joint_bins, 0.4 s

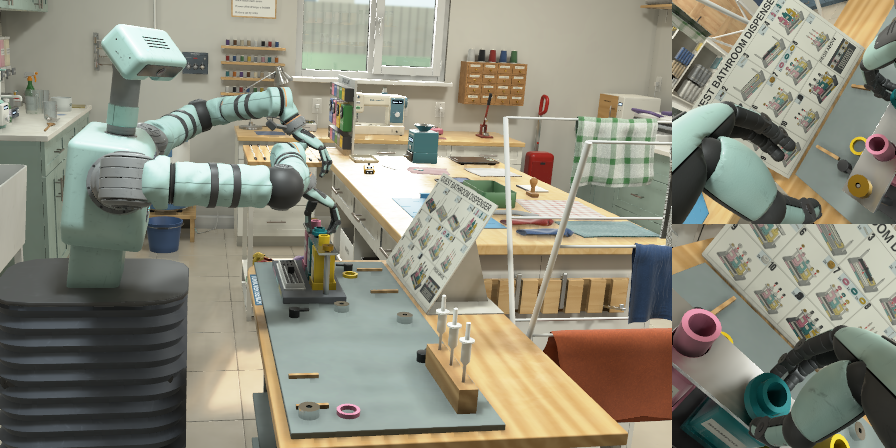R joints 94 16 -70 85 87 -108 123, 503 111 155, -5 4 -100, 100 -2 -5, 34, tips 12 15 104, 21 62 105, 5 60 105. L joints 77 86 -49 114 110 -81 55, 498 258 274, 0 -1 -100, -94 35 0, 44, tips 12 -11 104, 20 -67 105, 6 -68 105. Torso joints 248. Base. Camera 198 -1735 631, 18 95 -24, 98 -17 5

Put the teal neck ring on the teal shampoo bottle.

127 127 126 129 124 128 128 59 128 126 129 128 129 128 128 129 129 128 128 128 128 128 128 128 140 128 128 128 128 128 128 128 128 128 128 128 128 128
